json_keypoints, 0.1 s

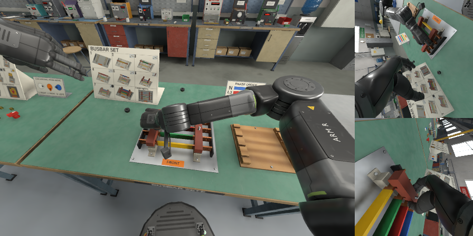R 452 70 78, 55 -10 -83, 19 98 1, 24, tips 15 28 124, 23 67 125, 7 67 125, -10 43 56, -22 42 51. L 458 301 324, 63 12 -77, 4 98 19, 79, tips 15 0 125, 24 -94 126, 6 -94 125, -10 -40 66, -21 -39 59. Base. Camera 118 -3 483, 68 -5 -74, -6 -100 1
{"right": {"points": [385.4, 82.6, 177.6, 447.3, 48.6, 78.0, 455.8, 92.2, 78.3], "thumb": [14.6, 27.6, 124.4], "index": [23.3, 66.7, 125.1], "middle": [6.6, 67.1, 125.1], "ring": [-10.0, 42.8, 55.9], "little": [-21.9, 41.9, 51.1]}, "left": {"points": [382.6, 286.4, 415.9, 460.1, 350.0, 333.3, 456.5, 252.6, 314.6], "thumb": [15.1, 0.3, 124.5], "index": [23.5, -93.7, 125.6], "middle": [6.5, -94.0, 125.4], "ring": [-10.1, -40.0, 66.1], "little": [-21.2, -39.5, 59.3]}, "base": [0.0, 0.0, 0.000]}

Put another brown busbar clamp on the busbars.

{"right": {"points": [384.2, 82.7, 171.4, 447.5, 56.1, 71.9, 453.2, 85.1, 72.2], "thumb": [15.5, 52.5, 116.1], "index": [22.3, 54.7, 121.6], "middle": [5.5, 55.1, 120.0], "ring": [-10.3, 42.2, 56.1], "little": [-21.4, 41.5, 51.1]}, "left": {"points": [381.9, 286.4, 415.1, 459.4, 349.9, 332.5, 455.8, 252.6, 313.8], "thumb": [14.9, -0.3, 124.6], "index": [23.5, -93.6, 125.5], "middle": [6.4, -93.6, 125.4], "ring": [-10.2, -40.4, 65.7], "little": [-20.9, -39.5, 59.3]}, "base": [0.0, 0.1, 0.000]}
